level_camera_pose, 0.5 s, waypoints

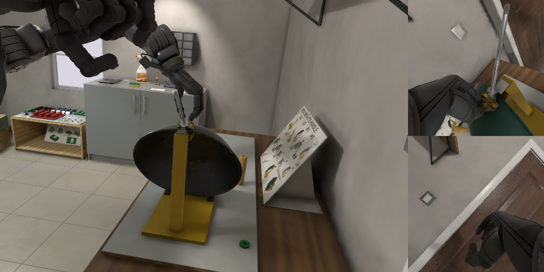R -61 29 265, 63 77 -10, 76 -64 -11, 11, tips 14 23 91, 14 56 92, 5 36 62, -8 34 55, -17 33 50. L -27 214 760, -1 100 0, -95 -1 32, 9, tips 11 -28 104, 17 -53 105, 3 -48 105, -11 -46 102, -23 -48 91. Base. Camera 538, 3 33 94, 100 -8 0
R485507316563577490576436489011t500500500i500500500m500500500r500500500l500500500 L493554440499600500405499532009t500500500i500500500m500500500r500500500l500500500 B500500500

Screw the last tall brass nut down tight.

Ri501499500r500500499l500500499 L493555440500600500407500463012t501501500i500501500m500496501r500494500l500495500
